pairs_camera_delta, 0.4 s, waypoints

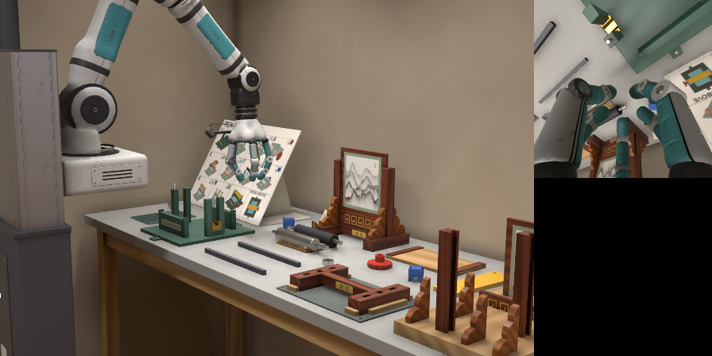R -47 -8 1970, 5 99 10, 82 -10 57, 39, tips 0 -27 146, 26 -9 147, 16 23 146, -16 22 146, -26 -9 147. Base. Camera 494, 0 -99 -17

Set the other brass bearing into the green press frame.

position x=+46 y=+17 z=+18 rotation rx=+4.3 ry=+40.1 rz=+4.2 thumb thumb_x=+0 thumb_y=-1 thumb_z=+0 index index_x=+0 index_y=+0 index_z=+0 middle middle_x=+0 middle_y=+0 middle_z=+0 ring ring_x=+0 ring_y=+0 ring_z=+0 little little_x=+0 little_y=+0 little_z=+0
